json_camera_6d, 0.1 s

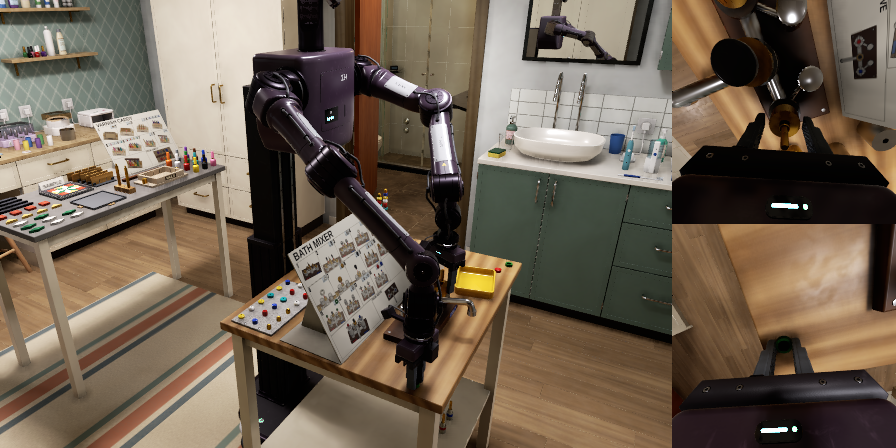R 182 360 1181, 1 92 39, 64 -31 71, 23. L 298 169 1438, 1 92 40, -56 -32 76, 53. Base. Camera 814, -1 -92 -40
{"right": {"position": [0.182, 0.360, 1.181], "rotation": [-0.771, -0.247, 0.588, 0.637, -0.306, 0.707], "gripper": 0.023}, "left": {"position": [0.298, 0.169, 1.438], "rotation": [-0.829, 0.227, -0.511, -0.559, -0.325, 0.763], "gripper": 0.053}, "base": [0.000, 0.000, 0.000]}

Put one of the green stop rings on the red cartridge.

{"right": {"position": [0.183, 0.348, 1.178], "rotation": [-0.787, -0.232, 0.572, 0.617, -0.314, 0.722], "gripper": 0.018}, "left": {"position": [0.298, 0.159, 1.434], "rotation": [-0.829, 0.227, -0.511, -0.559, -0.325, 0.763], "gripper": 0.053}, "base": [0.000, 0.000, 0.000]}
